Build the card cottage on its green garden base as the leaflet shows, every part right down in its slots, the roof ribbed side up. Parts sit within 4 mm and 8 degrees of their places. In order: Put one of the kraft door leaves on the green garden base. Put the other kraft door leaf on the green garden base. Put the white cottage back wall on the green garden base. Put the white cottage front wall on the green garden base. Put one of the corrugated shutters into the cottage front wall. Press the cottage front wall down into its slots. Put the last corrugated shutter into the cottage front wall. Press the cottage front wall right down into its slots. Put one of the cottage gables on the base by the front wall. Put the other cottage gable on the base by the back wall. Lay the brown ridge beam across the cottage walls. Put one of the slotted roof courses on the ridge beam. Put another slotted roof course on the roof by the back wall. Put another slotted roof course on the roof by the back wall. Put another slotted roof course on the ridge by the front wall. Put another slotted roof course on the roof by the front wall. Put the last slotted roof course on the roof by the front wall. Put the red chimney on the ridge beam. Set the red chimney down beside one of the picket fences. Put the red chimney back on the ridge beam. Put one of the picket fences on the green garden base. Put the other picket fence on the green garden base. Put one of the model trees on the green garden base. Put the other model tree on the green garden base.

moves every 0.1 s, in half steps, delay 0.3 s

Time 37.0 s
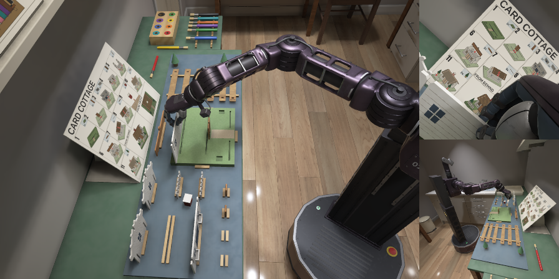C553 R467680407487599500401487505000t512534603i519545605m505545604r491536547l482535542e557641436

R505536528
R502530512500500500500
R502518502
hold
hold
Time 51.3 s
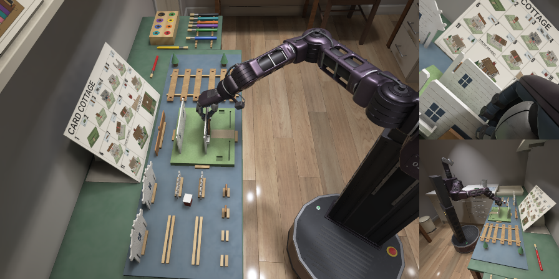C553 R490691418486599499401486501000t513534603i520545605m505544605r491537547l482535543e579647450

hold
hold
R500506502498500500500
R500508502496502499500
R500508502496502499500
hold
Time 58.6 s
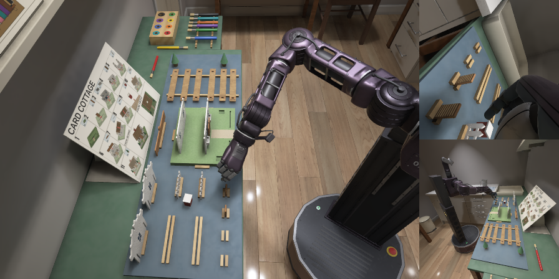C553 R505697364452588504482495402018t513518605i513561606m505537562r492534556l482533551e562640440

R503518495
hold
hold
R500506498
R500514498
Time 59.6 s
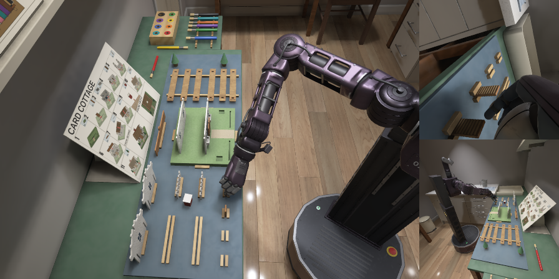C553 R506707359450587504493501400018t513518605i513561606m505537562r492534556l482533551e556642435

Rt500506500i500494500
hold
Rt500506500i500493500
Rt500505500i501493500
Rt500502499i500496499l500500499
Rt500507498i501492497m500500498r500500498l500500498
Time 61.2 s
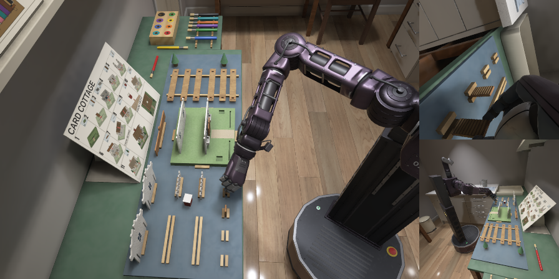C553 R506704359450587504493500400009t513524604i513554605m505537556r492534551l482533546e557641436

R502494500e503504504
R503482504t501510497m500501499r500501499l500501499e510504509
R501470518
R501458542500498502500
R502456571
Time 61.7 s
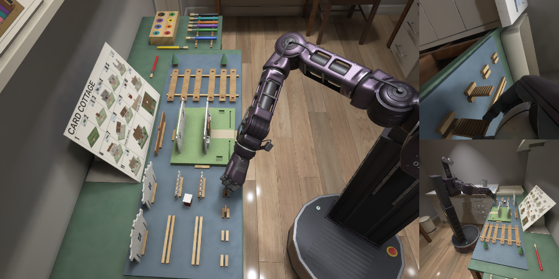C553 R506703360450587504493501400009t513524605i513554605m506537554r492533549l482533544e557641436

R503456591501500504500r499501499l500501500
R501460601499500506500e577480548
R502462605499500506500e583492547
R500464608501500506500e580504539
R502466605e570516531
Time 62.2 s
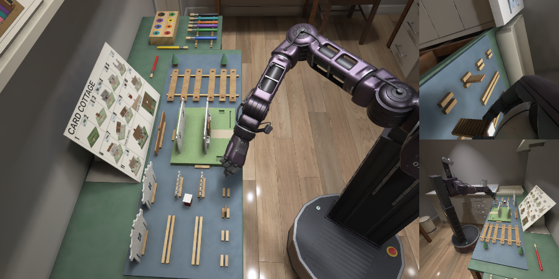C553 R506693375448586504493501400009t513524604i513554605m506538553r491535547l482535543e571636446

R502464605501500504500
R500462606501500506500
R498468606501500506500
R494476607501500506500
R486490598501500504500
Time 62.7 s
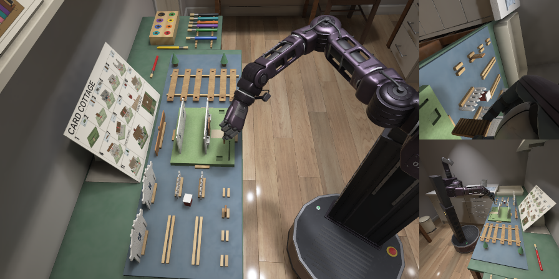C553 R506684401445583504493500400009t513524604i513554605m506538553r491535547l482535543e589640454

R479508581503500504500
R475524555
R472536537502500502500
R470542525
R470546517
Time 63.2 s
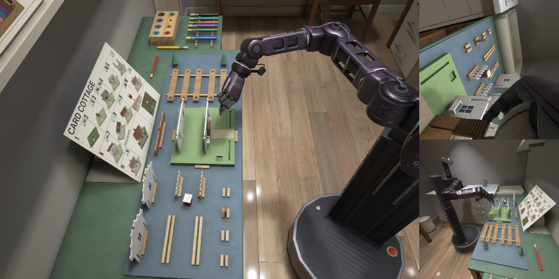C553 R502682425441581504494500400009t513524604i513554605m506538553r491535547l482535543e592647455

R473542509
R478534504
R486522500
hold
hold
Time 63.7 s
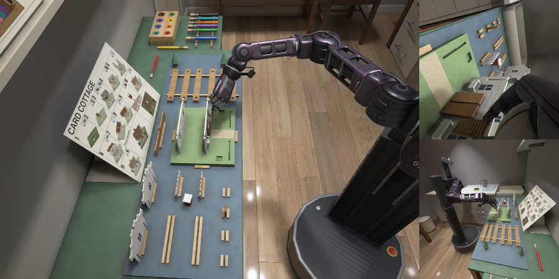C553 R495692430441581504494500400009t513524604i513554605m506538553r491535547l482535543e586653452

hold
R497502496
R495504497
R495502497502500498500
hold
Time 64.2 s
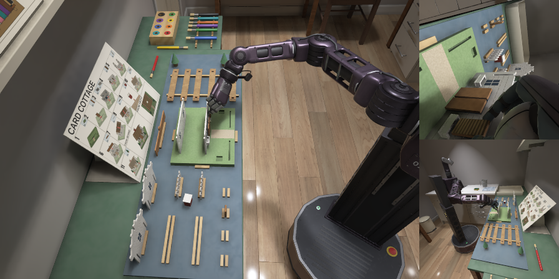C553 R494694431441580504494500400009t513524604i513554605m506538553r491535547l482535543e585653452

hold
R502500498
hold
R500502498
R498506498500500498500
R498510498499498496500
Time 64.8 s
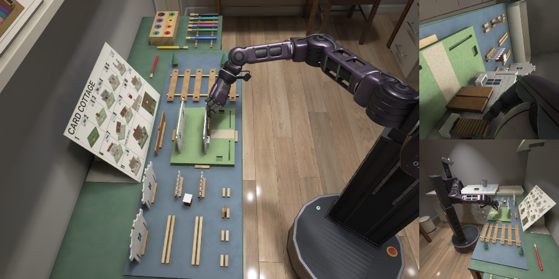C553 R493695431442581505494501400009t513524604i513554605m506538553r491535547l482535543e584653452

R499514496
R499512496
hold
R502500498
hold
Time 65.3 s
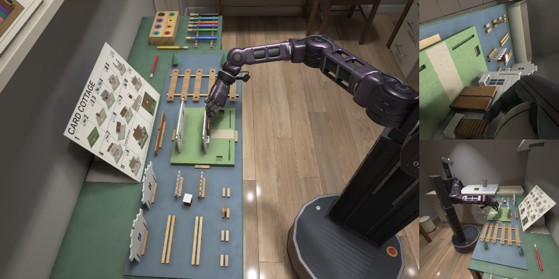C553 R493697431443582504495501400009t513524604i513554605m506538553r491535547l482535543e583654451

hold
Rt500507498i501493498r500501500
Rt500502500i500498500
Rt500499500i500501500r500499500
Rt500497500i500503500r500499500
hold
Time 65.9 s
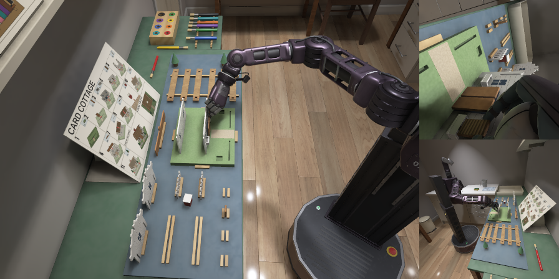C553 R493698431443582504494501400009t513524604i513554605m506538553r491536547l482535543e583654451

hold
Rt500499500m500499503r500500502l500500501
Rm500500505r500499505l500498504
Ri500501500m500500505l500499503
Rm500500502l501499504
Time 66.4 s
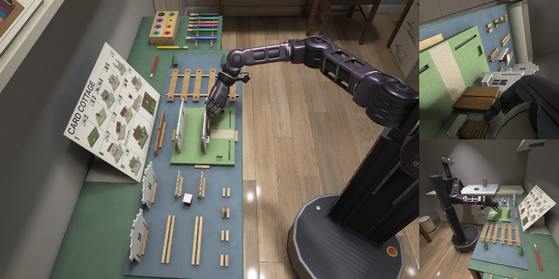C553 R493698431443582504494501400014t513521604i513558605m506538553r491535548l482535543e583654451

R502496498m500500502r500500502l500500502
R508488497
R515478493t500497500i500502500m500500502r500500502l500500501
R526468484m500500502
R533462470r500500502
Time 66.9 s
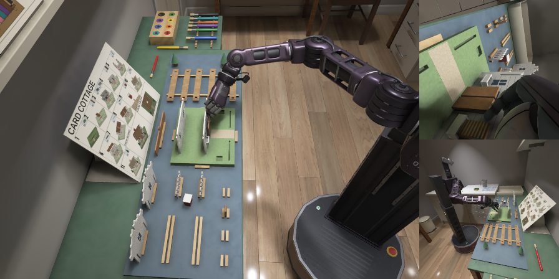C553 R493697431443582504494501400014t513521604i513559605m506537559r491534553l481534548e583654451

R530474438500500498500m500500502l501500501
R521490409
R511504387499500496500
R506508381l500499501
R508510381499500496500
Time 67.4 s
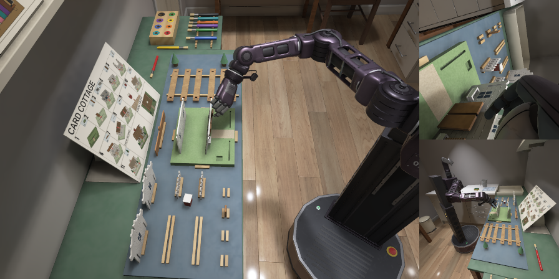C553 R500691421444582504494501400018t513518604i513561605m506537562r491534556l482534549e588649454

R509510383
R509512383497500496500
R509512383
R508512381
R510510381500500498500
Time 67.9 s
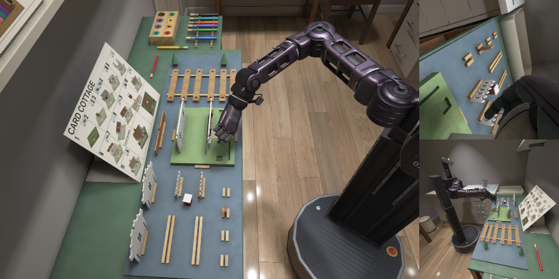C553 R501693395446584504494501400018t513518604i513561605m506537562r491534556l482533550e581642451

R510510381499500496500
R509510383499500496500
R509512383
R507514387500500498500
R507518399498500498500
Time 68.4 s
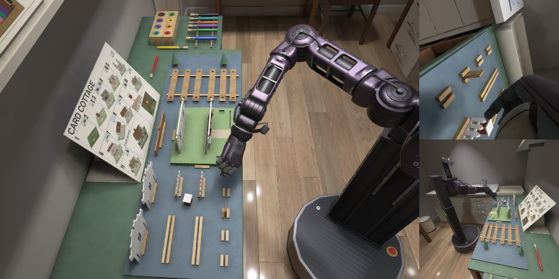C553 R504696364448585503494500400018t513518604i513561605m506537562r491534556l482533550e561640439

R507524420498500498500
R506528452
R504526477
R503516491500500500500
R502506498
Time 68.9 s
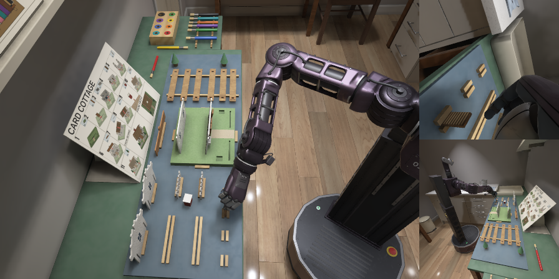C553 R505702343450586503494500400018t513518604i513561605m506537562r491534556l482533550e547643425

hold
hold
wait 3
Rt500497501i500504501m499499504
Rt500488501i500513501m499502517
Rt500479500i503521500m498524537
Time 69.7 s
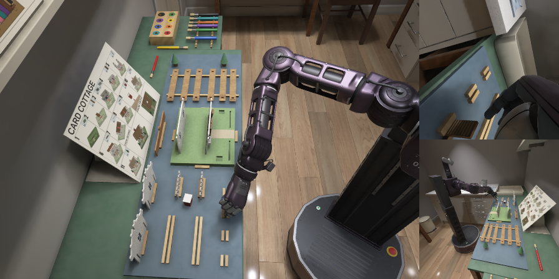C553 R505704342450586503494500400018t513518604i513561605m506537562r491534556l482533550e546644424

Rt500477498i505520498m498544537
Rt500483498i505514498m501544522
Ri505508498m502531505
hold
hold
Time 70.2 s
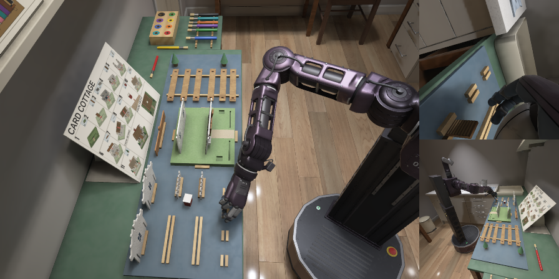C553 R505704342450586503494500400075t512493604i517586605m503575606r491534556l482533550e546644424

Rm500502500
Ri500503499
hold
R502494500t500515501i500491500m500489500
R501484504500504498500t500516501i500488500m500488500
R499472516496510499500t500513500i500489500m500488500
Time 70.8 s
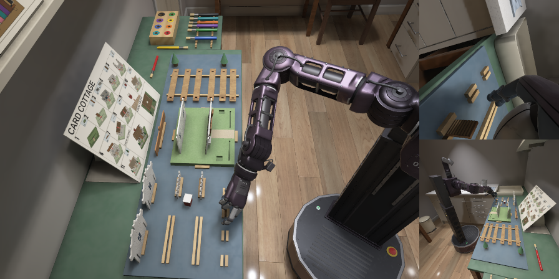C553 R505704342450586503494500400081t512490603i520587605m505590605r491534556l482533550e546644424

R494466537489522498500t500511500i500490500m500488500
R493468556487532496500t500514500i500488500m500488500
R491476564485536496500t500514500i500489500m500488500
R491482566485536496500t500511500i500488500m500488500
R491486566485538496500t500509500i500488500m500488500
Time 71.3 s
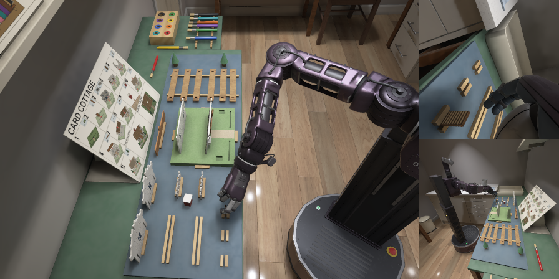C553 R504699347451587504484496401049t513509605i520571606m505572605r491534556l482533550e549643427

R491488566485538494500t500503499i500497499m500498499
R491488566485538494500t502516495i499492497m500492497r500500498l500500498
R489486567485538496500t500502499i500497499m500497499r500500499l501500500
R491486564485538496500t501514495i499490498m500491497r500500498l501500499
R491486564485538496500t503523489i498486496m500487495r500500498l501500498
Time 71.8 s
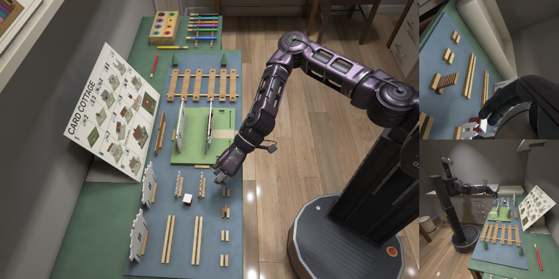C553 R501695365457590507451484414016t513527603i520555604m505556604r491534555l482533550e561641439

R491488564485538496500t500497501i500502501m500501501r500500501l500500501
R489488567485538496500t500498502i500501501m500501502r500501498l500501499e545530525
R489486567485538494500t499486505i501505502m500506504r500500502l500500501
R491486564485536494500l500500501
R491488564485536496500m500503501r500500502
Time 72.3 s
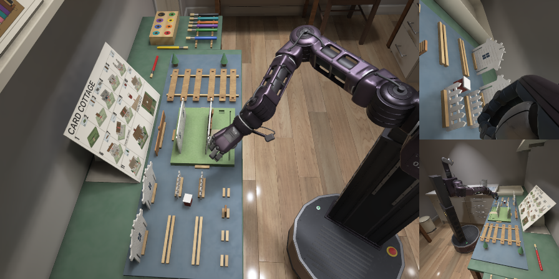C553 R499692381463592508427476437001t514536601i519549604m505549603r492534554l482533549e571643446

R489486567485538496500
R489486567485538496500
R489486567485538496500
R491486566485538496500
R491486566485538494500
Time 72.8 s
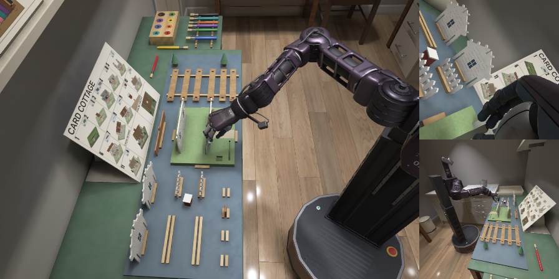C553 R496688398469595506410473466014t513526604i520552605m505553605r492534555l482533550e579646450

R491488564485538494500e515510506
R489492557487534496500e509512503
R493502542491526497500e509514503
R496506525496514499500
R500506510498506500500
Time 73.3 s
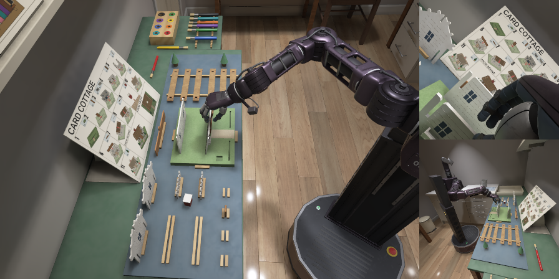C553 R494686414474597502403474499014t513526604i520552605m505553605r492534555l482533550e584648452

R500502500
hold
hold
R500510498
R500520498500500498500
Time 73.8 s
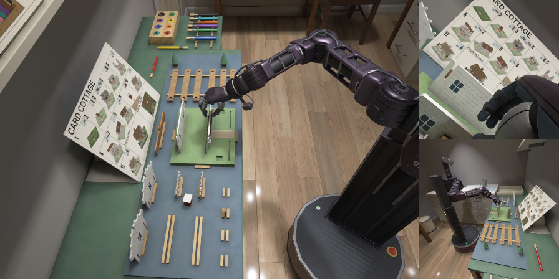C553 R493687418475597501403474506014t513526604i520552605m505553605r492534555l482533550e585649452

R500526498
R499524496500500498500
R502516498
R502508498
hold
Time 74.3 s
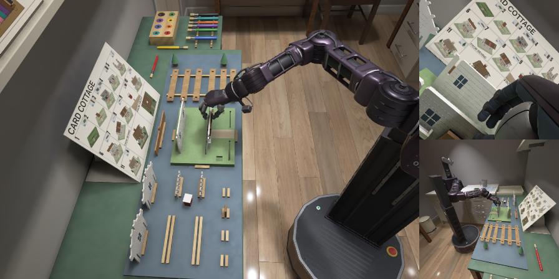C553 R493691418476597501403476506014t513526604i520552605m505553605r492534555l482533550e584650452

Rt500505500i500495500m500495500
hold
Ri500494500m500495500
Rt500504500i500494500m500495500
Rt500504500i500494500m500495500
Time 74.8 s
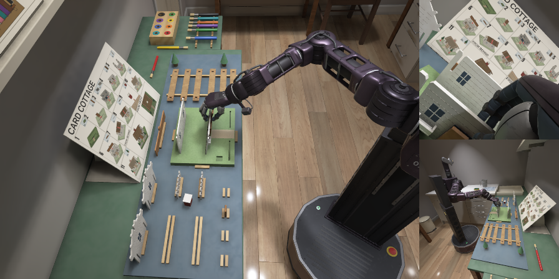C553 R493692418476597501403476506007t513529604i520549606m505549605r492534555l482533550e584650452

Rt500501500i500497499m500497500
Rt501514494i498492496m499494496r500500499l500500499
Rt504529485i496486493m499488492r500500497l500500498
R500500498500500498500t506538475i495482489m499484488l501500498
R494498499501500492500t506537476m500485490r500500498l501501498
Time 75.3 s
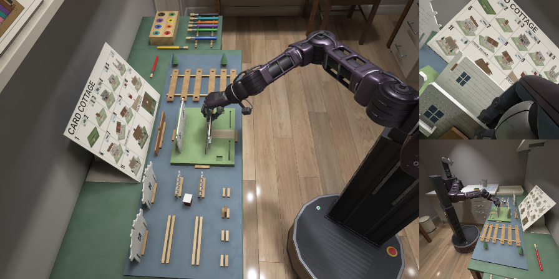C553 R493692418476597501403476506001t513531605i520544606m505545606r492534555l482533550e584650452

R486498498502500486500t506537476i494480489m501484490r500500498l501501498
R482498499501500482500t506536477r500500498l500500498
R481498497499500480500r500500498l500500498
R489498498
R495498497r500500498l500500498
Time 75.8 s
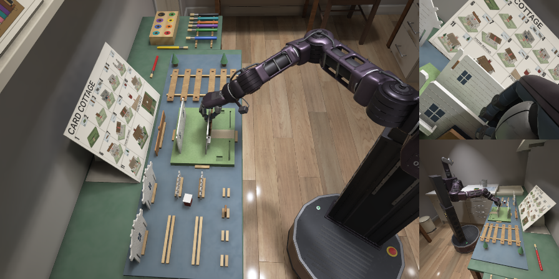C553 R492692418482598501402482506000t513534604i520544606m505544605r492534552l483534547e582649451

hold
hold
Rt502520491i497489495m499491495
Rt499500500i500499500m500499500r500500501l500500501
Rt500498500i500502500m500502500
Rt500497500i500504500m501504500
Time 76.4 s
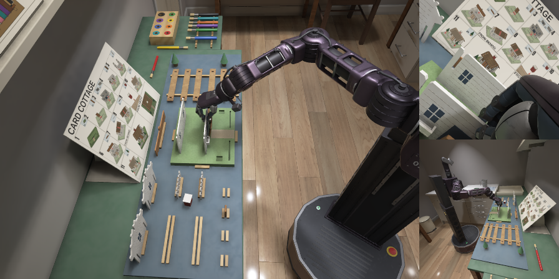C553 R490692418489599501401489506000t513534604i520544606m505544605r492534549l482533544e577646449

Rt500494499i499510499m500508499r500500501l500500501
Rt500494500i500508498m501506500r500500503l500500501
Rt500497500i500509499r500500503l500500501
Ri500503500r500500503l500500501
Rr500500503l500500501
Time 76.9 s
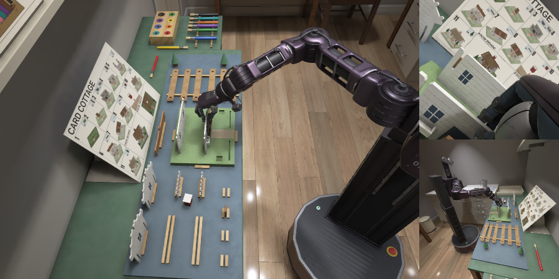C553 R490692418489599501401489506010t513528604i520549606m505550604r492534550l482533545e577646449

Ri500498500r500500502l500500501
Rl500500501
Rr500500501l500500501
R502494498l500500501
R502486498l501499503
R502480498
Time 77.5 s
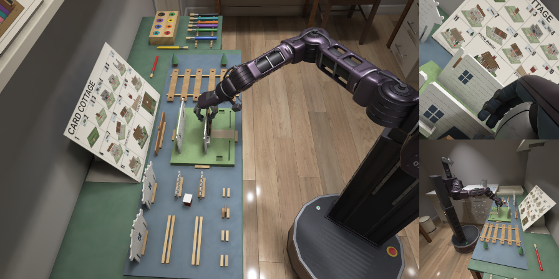C553 R490692418489599501401489506014t513526604i520553606m506552605r492533555l481533547e577646449

R500478498
R502484498
hold
hold
R499498496
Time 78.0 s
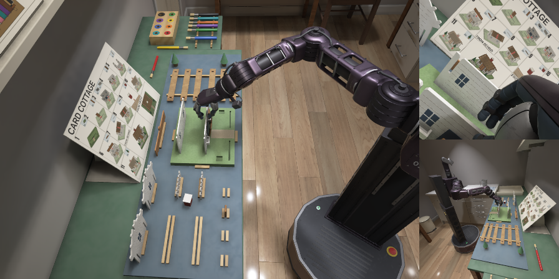C553 R490688418489599501401489506014t513526604i520553606m506552605r492533556l482532550e577645450

hold
Rt500500501
R502500498t500496501i500505501m499498498
Rt499486502i498517502m499488488
Rt500474501i497528501m499485474
Rt500470498i494529497m500489466
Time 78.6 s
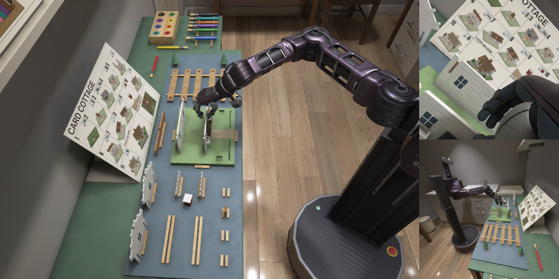C553 R490688418489599501401489506015t513525605i520554606m505552604r492533556l482532550e577645450

Rt501478497m501497476
Ri496508497m501499488
Rm500499495
Rm500500496
R501496496t500504501i500494501
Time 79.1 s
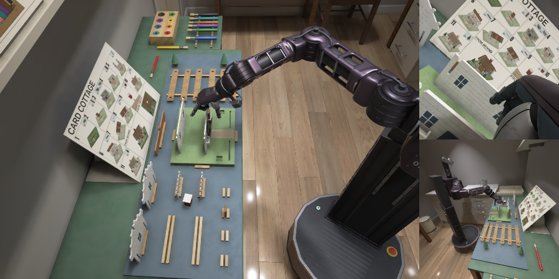C553 R490688418489599501401489506058t513491604i514587605m505536567r492533556l482532550e577645450

R503488491502496500500t500511501i500488501
R503478483504492501500t500515501i500489500
R508480462507480503500t500512500
R512490441511470506500t500510500i500493499
R514502429513462508500t500512500i500489500e491504495
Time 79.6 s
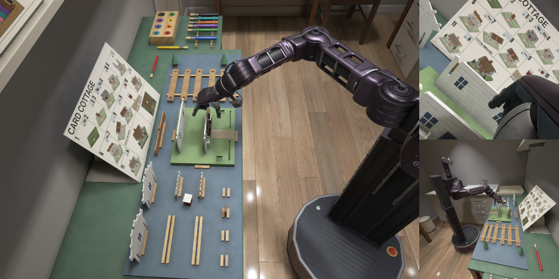C553 R490686417489599501401489503042t513500605i513574606m505536563r492533556l482532550e577644450

R516508426513460508500t500511500i500489500
R516512428511460506500t500509499i501491499m500500499r500500499l500500499
R517514430513462506500t499500500i500497500r500501500l500501500
R516514428513462508500t500503499i500494499
R516516428513460508500t501517496i502482495m500500498r500500498l500500499
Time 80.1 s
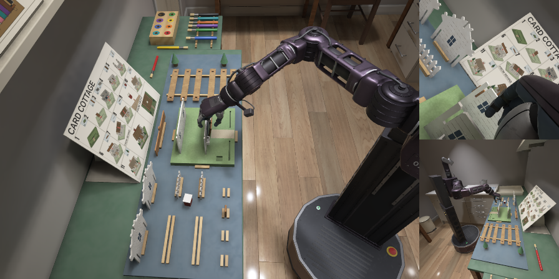C553 R493686403483598507404485477021t513516605i513562606m505536563r492533556l482532550e575645449

R516514428512460508500t500506499i500495499m500501500r500500499l500499500
R515514431512460508500t500496501i499508502m500500501r500500501
R516514428513460508500t499491502i498512503r500500501l500500501
R517516430513462508500e470502479
R516514428513462508500e468506477
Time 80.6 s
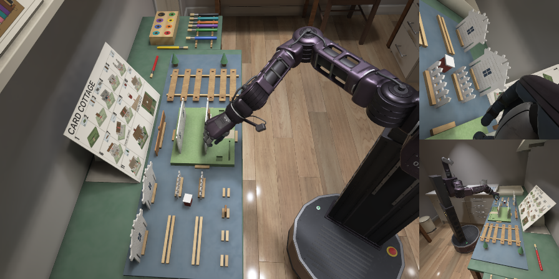C553 R496690385472595510420483442009t513524603i514554604m505537562r492534555l482532550e569643446

R514514429511462506500t500499500
R515514431513460506500
R517514430513460508500
R516514428513460508500
R517514430512462508500
